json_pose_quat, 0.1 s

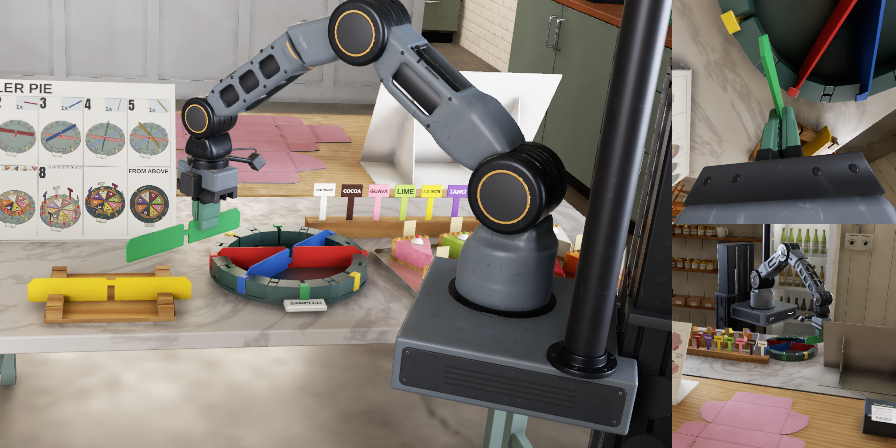R 582 -144 98, 1 0 -100, -91 42 0, 2. Base. Camera -1 1353 721, 21 -91 -36, -96 -26 8
{"arm": {"position": [0.582, -0.144, 0.098], "rotation": [0.003, -0.538, 0.843, 0.000], "gripper": 0.002}, "base": [0.000, 0.000, 0.000]}

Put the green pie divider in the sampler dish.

{"arm": {"position": [0.532, -0.190, 0.098], "rotation": [-0.002, -0.693, 0.721, 0.002], "gripper": 0.000}}
